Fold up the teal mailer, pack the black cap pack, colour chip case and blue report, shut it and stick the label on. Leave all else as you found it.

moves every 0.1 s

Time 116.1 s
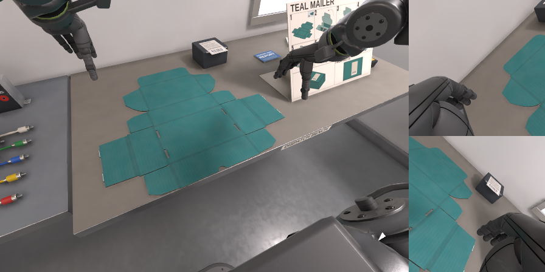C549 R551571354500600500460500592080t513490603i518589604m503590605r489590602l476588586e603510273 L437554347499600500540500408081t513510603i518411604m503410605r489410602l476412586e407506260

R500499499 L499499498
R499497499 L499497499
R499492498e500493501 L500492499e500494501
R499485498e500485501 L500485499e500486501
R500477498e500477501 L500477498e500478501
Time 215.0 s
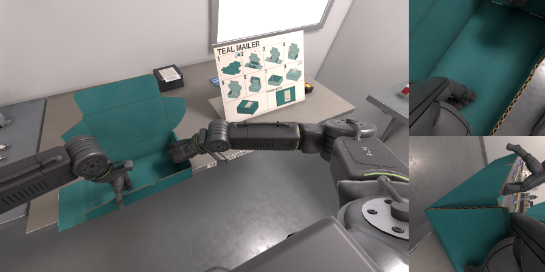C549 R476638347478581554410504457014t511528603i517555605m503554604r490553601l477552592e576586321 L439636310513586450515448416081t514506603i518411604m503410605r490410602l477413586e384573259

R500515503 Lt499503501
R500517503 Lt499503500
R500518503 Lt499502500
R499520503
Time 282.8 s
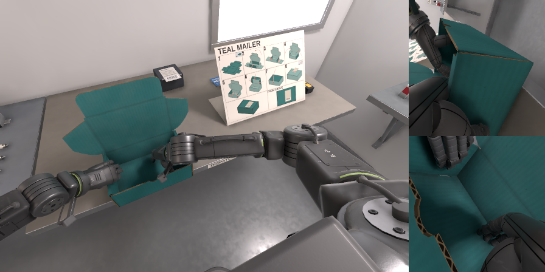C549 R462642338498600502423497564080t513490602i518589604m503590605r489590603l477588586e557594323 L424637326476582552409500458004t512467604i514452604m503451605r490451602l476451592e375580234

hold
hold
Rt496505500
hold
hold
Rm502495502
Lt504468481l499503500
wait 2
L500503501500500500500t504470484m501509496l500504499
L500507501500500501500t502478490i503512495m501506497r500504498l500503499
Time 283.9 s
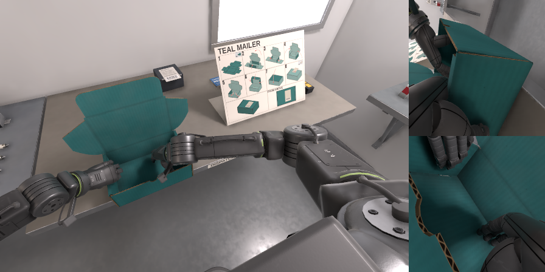C549 R462642338498600502423497564080t513490602i518589604m503590605r489590603l477588586e557594323 L424637326475582552409499458004t512468604i514452604m503451605r490451602l475452592e375580234

L500510501499499501500t501492497i501504499m500502499r500501500l500501500
L500512501498499501500t501500500i499499500m500499500r500499500l500499500
Rm502494502 L499514501498499501500t500501500i498498500m499498500r500498500l500498500
L499514501t501500500i499498500m500498500r500498500l500498500
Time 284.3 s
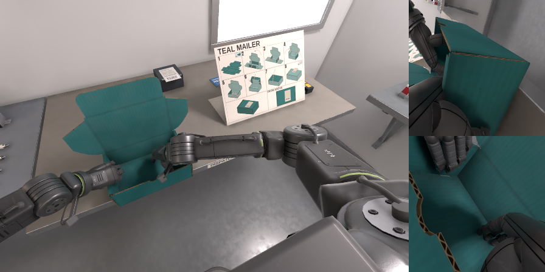C549 R462642338498600502423497564080t513491602i518589604m503591605r489590603l477588586e556594324 L424638326474582551409498458008t511470604i514451604m503450605r489450602l475451592e376581236

Rm502493502 L499515501499500501500m500499500l500498500
L498516501
L498517501i500502500
L497518500t502497499i500503500
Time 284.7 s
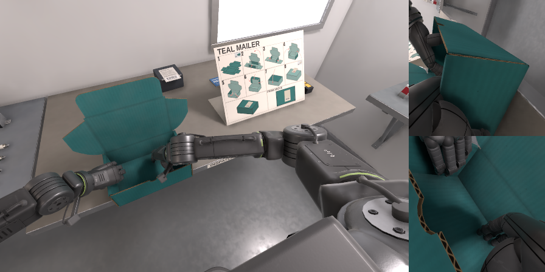C549 R462642338498600502423497564080t513491602i518589604m503591605r489590603l477588586e556594324 L424639326474583549410497457011t511473605i514450604m503449605r489449602l475449592e376581237

Rt496503500m502492502 L496518500t502496498
Lt503494498
Rm502491502
Lt503493498
Lt503492498
Rm502490502 Lt504491498
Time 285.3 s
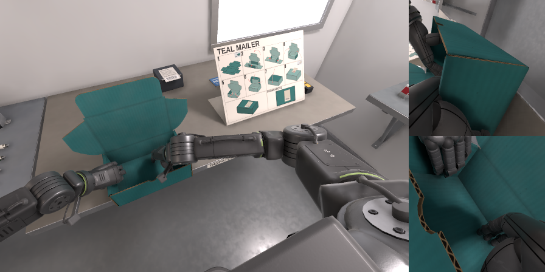C549 R462642338498600502423497564080t513491602i518589604m503591605r489590603l477588586e556594324 L424640326474584547410496457009t511473604i514452604m503449605r489449602l475449592e376581237

Rm502490501
Rm503489501 Lt504490498
Lt504490497
Lt504489497
hold
Rm501490502 Lt505488496
Rm501490502 Lt505487496
Rt497503501 Lt505487495
Lt505486495
Li500501499
Rm501490502 L496516501504501501500t505486495
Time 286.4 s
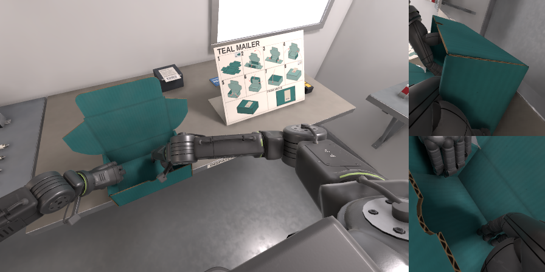C549 R462642338498600502423497564080t513491602i518589604m504589605r489590603l477588586e556594324 L424640326473584547410496457008t512472604i514452604m503449605r489449602l475449592e376581237

Lt505485495
Rt497503500m500490502
Lt505484495
Li500502500
Lt505484494
Rm501490502
Lt505483494
Li501502500
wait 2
Rt498503501
Li500502499
Lt505482493
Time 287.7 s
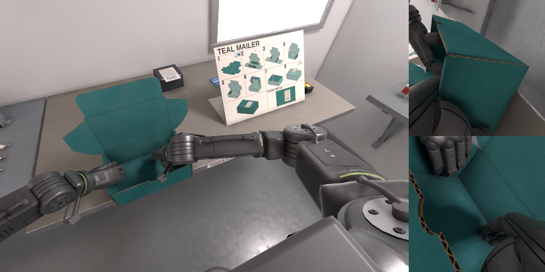C549 R462642338498600502423497564080t513491603i518589604m504589605r489590603l477588586e556594324 L424640326473584547410496456008t512471604i514452605m503449605r489449602l475449592e376581237

Rm500491502
Li500502499
Rt498503500
L496517501
Lt505482493
Lt505481493
Rt499502501m500491502
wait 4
Li500503499
Lt505481493
hold
Rt499503500
Rm500492501 L497514500t504482493i500501499m500499500r500498500l500498500
Rt500503500 L498507496t504483493
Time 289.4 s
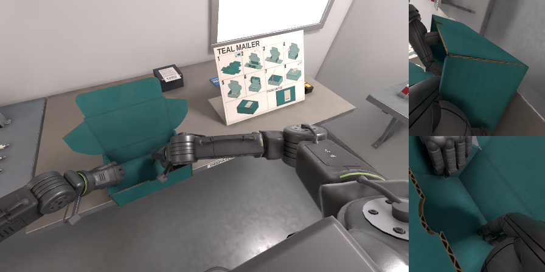C549 R462642338498600502423497564080t513491603i518589604m503589605r489590603l477588586e556594324 L424640326473584547410495456008t512471604i514452604m503449605r489448602l475448592e376581237

Rt500503501 L500501494t504486494i500498499m500497500r500496500l500496500
L501498493t505489495i500497500m500497500l501494500
Rm500493502 L502495493t505491496i502496500m500497500r500497500
Rm499495503 L502495494t503495497i502493500m500496500r500497500l501495500
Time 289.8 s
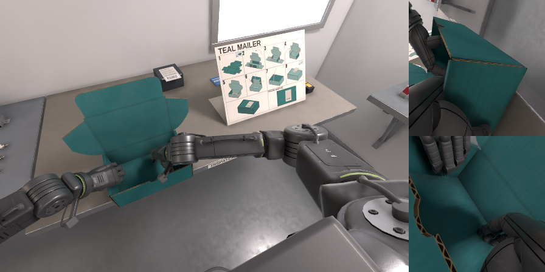C549 R462642338498600502423497563080t513489602i518589604m504587605r489590603l477588586e557594323 L425638323472583548410496456009t515468603i515448604m503445605r489444602l476442592e376581234

Rm499496503 L502492497501502499500t502498498i504493500
L501485502495501497500t500503500i503493501m500496500r500496500l501496500
Rm500496502 L500476506489500495500t500505500i502496501
Rm500496502 L498469508484499493500t498509501i500497501m500496500r500496500l501497500
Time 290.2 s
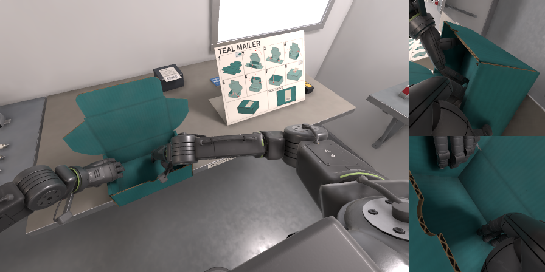C549 R462642338497600503423496563080t512490603i518589604m503588606r489590603l477588586e557594323 L425633324475586545410496457017t516470602i518440605m503441605r489441602l477439592e375577236

Rm500497502 L497465508481499491500t498511502i500498501r500497500l500497500e499473520
L496462506480498490500t497511502i500497500m500496500r500496500l500497500e500474519
Rt500504500 L494462501482496490500t498509501i500497500m500497500l500497500
Rm500498501 L487466491487490490500t499507501i500496500m500496501r500496500l500496499
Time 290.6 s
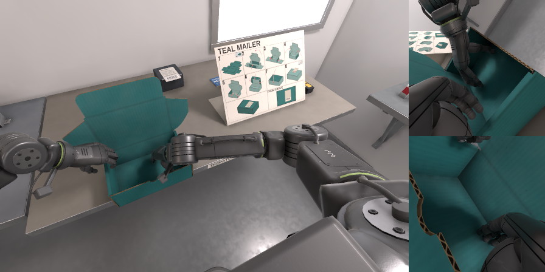C549 R462642338497600503423496563080t513490603i518589604m504588606r489590603l477588586e557594323 L423621325484596524410496456032t513482604i518437605m503437605r489437602l477435592e375568242

Rt500504501 L481471481492485490500m500497500
Rt499504501 L476477473496481491500t500505500i500496500m500496500r500496500l500496500
Rm499498501 L474479470498480491500
Rm499499501 L474481469499479492500t500505500i500496500m500496500r500496500l500497500
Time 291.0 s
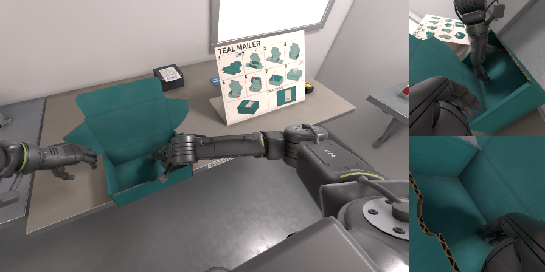C549 R462642338497600503423496563080t512490602i518589604m503588605r489590603l477588586e557594323 L415611315492599514423503436043t513488604i518433605m503433605r489432602l477430592e371564230

R502507500 L475481469500479492500t500503500l500498500
R502498501m500500501 L475481469500479492500t500504500i500496500m500496500r500496500l500496500
R498491501500502500500 L475481469500479492500t500503500m500497500r500497500
R489488500502507502500 L475480469499479492500t500505500i500495500m500495500r500495500
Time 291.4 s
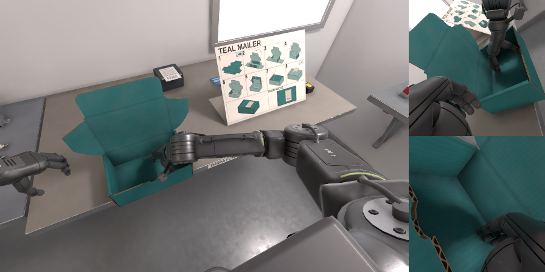C549 R463641338498600502423497564080t512493603i518589604m503588606r489590603l477588586e558593323 L408605305498599513440509421050t513492604i518429605m503429605r489429602l477426592e370560212

R479488497505514504500t500498501m500501500 L476480467499479492500t500503500i500497500m500497500r500497500l500499500
R472493495506518506500t501497500m500501499 L476479466500480492500t500505500i500496500m500495500r500496500l500496499
R470496497506519506500t501496500 L479482470500482493500i500497500r500497500
R472499503506517505500m500501499 L486489482
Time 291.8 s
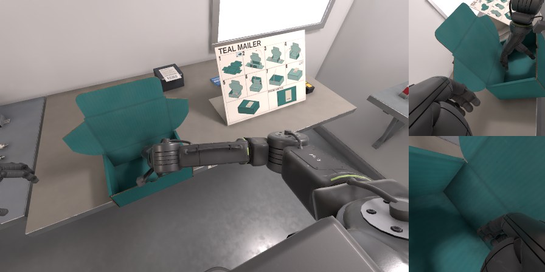C549 R453638337493599509439488578080t513490603i518589604m503589605r489590603l477588586e548598321 L398597293504599514464514408061t513497605i518424605m503424605r489424602l477423591e372556195

R476500512504512504500 L495496493499495498500t500501500
R481501521503507502500e477498501
R485500527
R486499529
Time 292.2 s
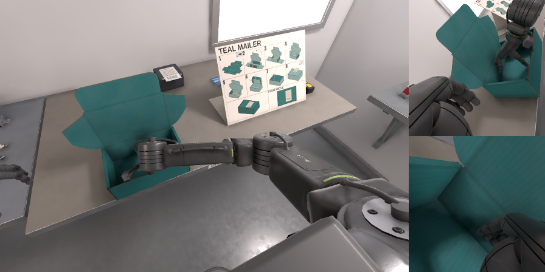C549 R446638343492599513446485583080t513489603i518589604m503589605r489590603l477588586e539599321 L398597293505599513467514407062t513498605i518424605m503423605r489423602l477422591e373555192

R487498528
R490499522
R495496513 L501499499
R503487498
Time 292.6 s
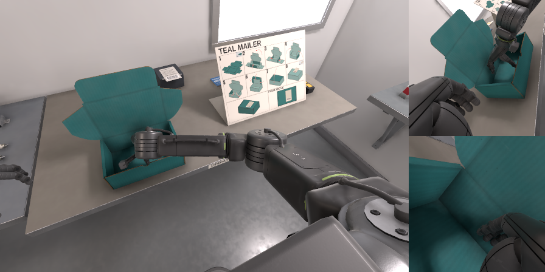C549 R442638351492599513446485583080t513489603i518589604m503589605r489590603l477588586e535597322 L398597292505599513466514407062t513498605i518424605m503423605r489423602l477422591e373555192

R507474489
R508459487e506487509
R506450490e502476514
R504444493e500461520
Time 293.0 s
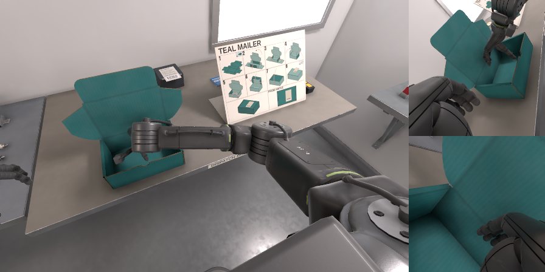C549 R444626348491599514446484583080t513489603i518589604m503590605r489590603l477588586e537593324 L398597292505599513466514407062t513498605i518424605m503423605r489423602l477422591e373555192

R503450494e499457520
R502467496e499468514
hold
hold
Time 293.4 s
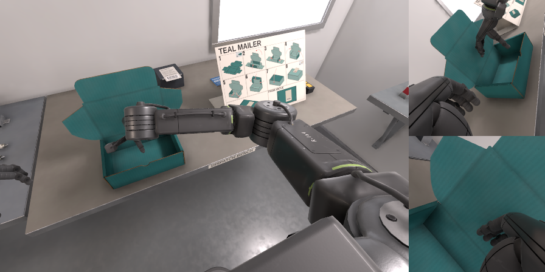C549 R444613347491599514446484583080t513489603i518589604m503590605r489590603l477588586e537582330 L398597292505599513466514407062t513498605i518424605m503423605r489423602l477422591e373555192

R502499499
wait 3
R503499499
R504499499 L502499498
R504499499
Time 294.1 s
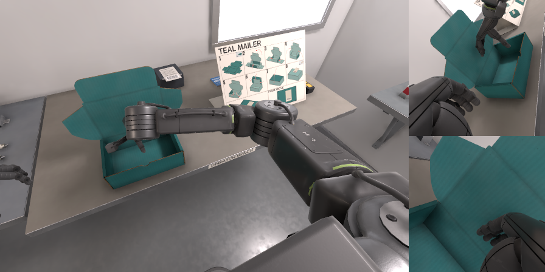C549 R445613346492599513446484583080t513489603i518589604m503590605r489590603l477588586e537581330 L398597292505599513466514407062t513498605i518424605m503423605r489423602l477422591e373555192

hold
hold
hold
R522492497500496501500e525482507 L501485483504501499500
R543484494501491501500e549474508 L502471467507501498500
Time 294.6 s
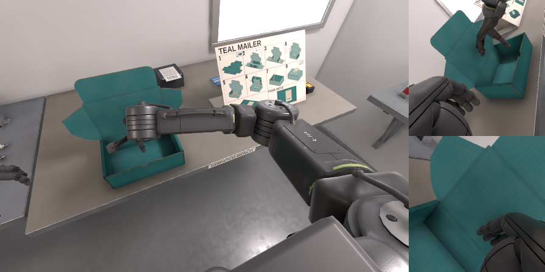C549 R446613346491599513445484582080t513489603i518589604m503590605r489590603l477588586e539580330 L398596291506599514466515407062t513498605i518424605m503423605r489423602l477422591e374555190

R561478492501488502500e569472504 L503459454509502497500
R566476489501487502500e575476496 L504458454509502497500e527494448
R565477491501487502500 L503470468
R563478492500487501500 L501486485503501498500
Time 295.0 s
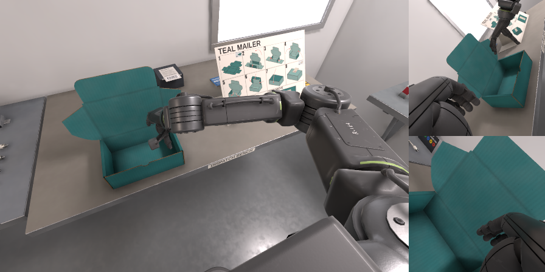C549 R467605344487598514434481572080t513489603i518589604m503590605r489590603l477588586e563571330 L398582277509597524465526410062t513498605i518424605m503423605r489423602l477422591e382552173

R562478493500487501500 L500497496
R562478492500487501500
R563476491501487501500 L501499499
R564476490501487501500
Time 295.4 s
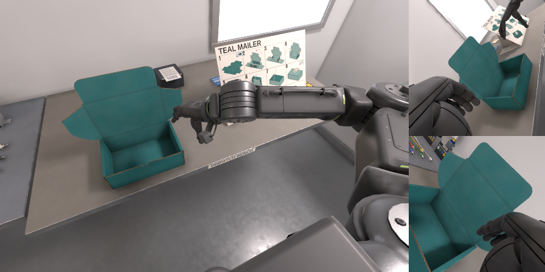C549 R488597340483598513424479561080t513489603i518589604m503590605r489590603l477588586e589564318 L398582276510596524465526410062t513498605i518424605m503423605r489423602l477422591e384552171

R564476490501488502500
R564477491501487502500
R563477492501487502500
R563477492501487501500
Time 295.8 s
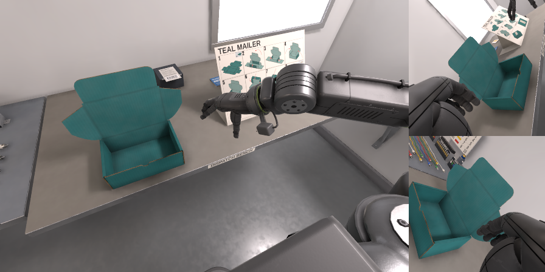C549 R507591338480597512417477550080t513489603i518589604m503590605r489590603l477588586e609555297 L398582276510596524465526410062t513498605i518424605m503423605r489423602l477422591e383552172

R563477492501488502500
R559478492501488502500e521491441
R541483494
R521490497500495501500
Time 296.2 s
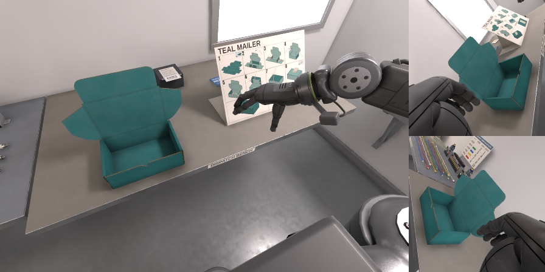C549 R529582335476597511410474536080t513489603i518589604m503590605r489590603l477588586e617551276 L397582276510596524465526410062t513498605i518424605m503423605r489423602l477422591e383552172

hold
hold
R500500500
hold
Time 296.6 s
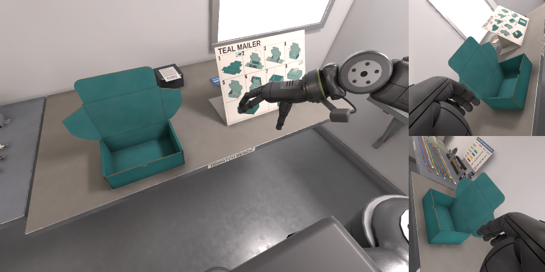C549 R531582335476597510410474535080t513489603i518589604m503590605r489590603l477588586e617551275 L398582276510597524465526410062t513498605i518424605m503423605r489423602l477422591e383552172

hold
hold
R500500498 L499500499
hold
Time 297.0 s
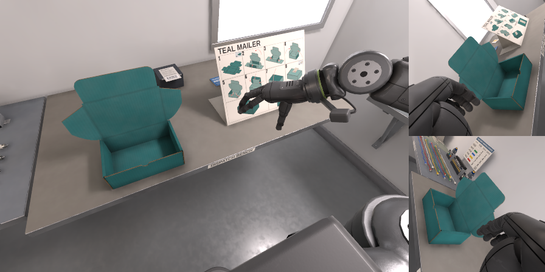C549 R530582335476597510410474535080t513489603i518589604m503590605r489590603l477588586e617551275 L397582276510597524465526410062t513498605i518424605m503423605r489423602l477422591e383552172

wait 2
L501499499
hold
B501498500
B502494500
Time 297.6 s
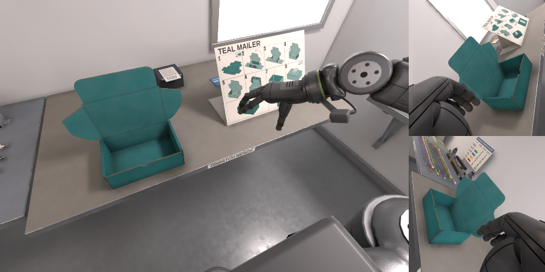C549 R531582335476597510410474535080t513489603i518589604m503590605r489590603l477588586e618551275 L397582276510596524465526410062t513498605i518424605m503423605r489423602l477422591e383552172

B505487500
B508480500
B511472500
B514465500
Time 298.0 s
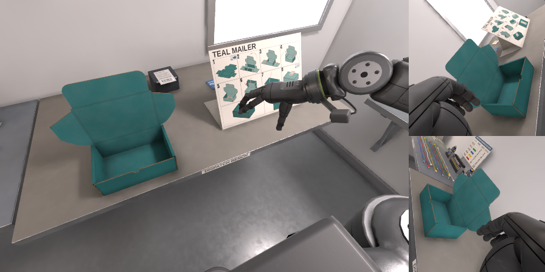C549 R531582335476597510410474535080t513489603i518589604m503590605r489590603l477588586e617551274 L398582276510596524465526410062t513498605i518424605m503423605r489423602l477422591e382552171

B516459500
B519454501
B521449501
B522444500
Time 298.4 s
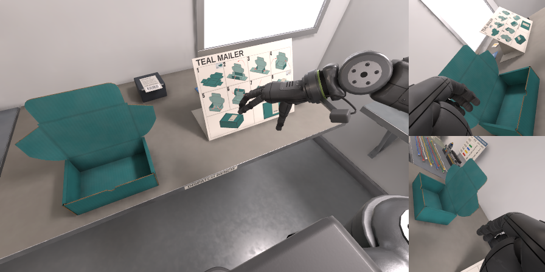C549 R531582335476597510410474535080t513489603i518589604m503590605r489590603l477588586e618551276 L397582276510596524465526410062t513498605i518424605m503423605r489423602l477422591e383552172

B523439500
B525436500
B527433501
B528432500
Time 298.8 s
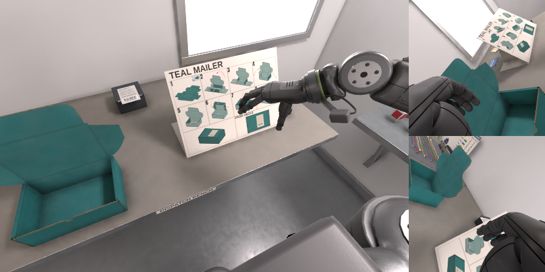C549 R530582335476597510410474535080t513489603i518589604m503590605r489590603l477588586e615551272 L397582276510596524465526410062t513498605i518424605m503423605r489423602l477422591e380552169

L500500500 B528430500
B528430500
B527430501
B527432501
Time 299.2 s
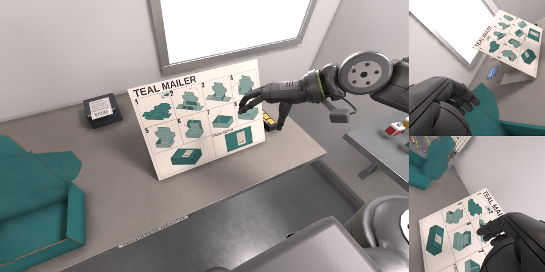C549 R530582335476597509410474535080t513489603i518589604m503590605r489590603l477588586e617551275 L397582276510597524465526410062t513498605i518424605m503423605r489423602l477422591e383552171

B526433500
B526436500
B524440500
B522444501
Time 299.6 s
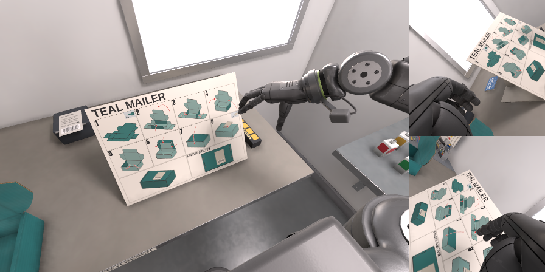C549 R530582335476597509410474535080t513489603i518589604m503590605r489590603l477588586e615551272 L397582276510597524465526410062t513498605i518424605m503423605r489423602l477422591e380552169

B520448501
B519453500
B516459500
B514466500
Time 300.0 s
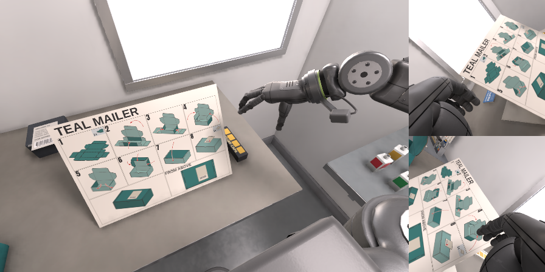C549 R530582335476597509410474535080t513489603i518589604m503590605r489590603l477588586e615551273 L397582276510597524465526410062t513498605i518424605m503423605r489423602l477422591e381552170

B511472500
B508479500
B505486500
hold
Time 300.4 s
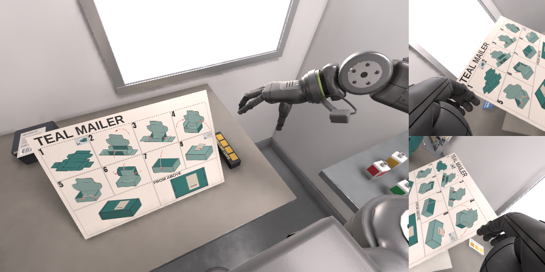C549 R530582334476597509410474535080t513489603i518589604m503590605r489590603l477588586e617551274 L397582276510597524465526410062t513498605i518424605m503423605r489423602l477422591e382552171

hold
hold
hold
hold
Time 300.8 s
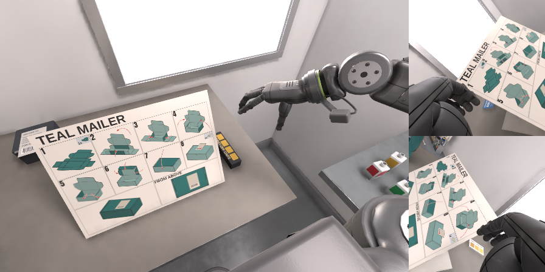C549 R531582335476597510410474535080t513489603i518589604m503590605r489590603l477588586e618551275 L397582276510596524465526410062t513498605i518424605m503423605r489423602l477422591e383552172

hold
R510510513500493500500t500501500m500499500r500498500l500499501
R518520525500485500500t500508502i499496501m500497500r500495500l500497502
R523529535500480501500t500502500i500498500r500499500l500499501
